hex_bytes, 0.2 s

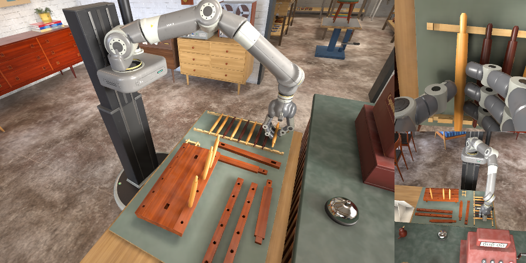R 344 630 742, 0 100 -1, -91 0 42, 9, tips 0 -17 175, 30 15 178, 0 15 178, -30 15 177. Base. Camera 1500, -3 64 77, 100 5 0

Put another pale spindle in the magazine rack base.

8F58B76608E48A9707FFF800800800800800800800800800800800800800800800
